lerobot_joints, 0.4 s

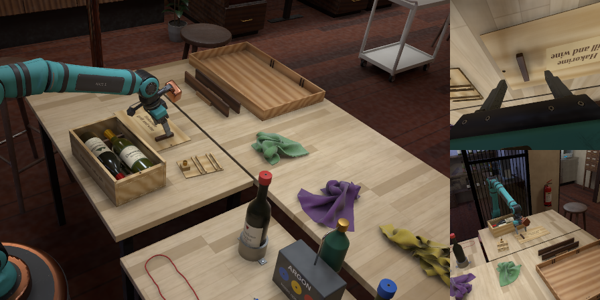R joints 7 7 103 -2 50 6, 781 -101 62, 33 -7 -94, 22 98 0, 79. Base. Camera -231 -1166 1063, 64 48 -60, 64 -76 9
{"j1.pos": 7.5, "j2.pos": 7.1, "j3.pos": 103.3, "j4.pos": -2.1, "j5.pos": 49.7, "j6.pos": 6.4, "grip.pos": 71, "forward.pos": 0.0, "left.pos": 0.0, "turn_left.pos": 0.0}

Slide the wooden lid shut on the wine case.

{"j1.pos": 7.6, "j2.pos": 8.3, "j3.pos": 104.5, "j4.pos": -2.1, "j5.pos": 47.3, "j6.pos": 6.5, "grip.pos": 36, "forward.pos": 0.0, "left.pos": 0.0, "turn_left.pos": 0.0}
